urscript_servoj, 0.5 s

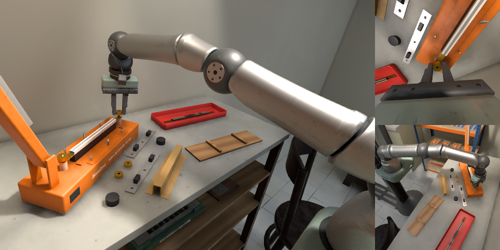R joints -6 71 5 27 -5 79 -150, 778 93 111, 5 0 -100, 37 93 2, 22. Torso joints 546. Base. Camera 107 484 465, 59 -67 -45, -70 -71 13
servoj([-0.1070, 1.2361, 0.0847, 0.4723, -0.0847, 1.3853, -2.6137])
rq_move(204)
set_torso([0.546])
set_base([0.000, 0.000, 0.0000])

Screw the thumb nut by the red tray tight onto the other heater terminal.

servoj([-0.1036, 1.2449, 0.0887, 0.4855, -0.0825, 1.3637, -2.6149])
rq_move(254)
